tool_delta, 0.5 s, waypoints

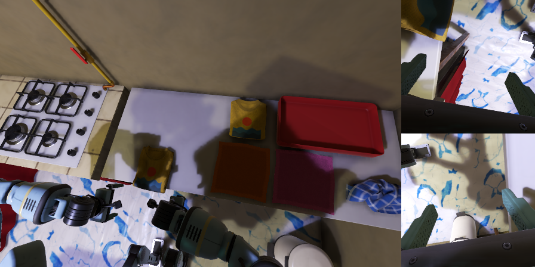R -169 801 -34, 0 100 0, 16 0 99, 90. L -443 792 12, 3 98 17, -16 18 -97, 110. Base. Camera 898, -10 93 35, 99 11 0

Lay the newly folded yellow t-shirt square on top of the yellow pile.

R501504501501500500500 L499497502499500500500 B503501500
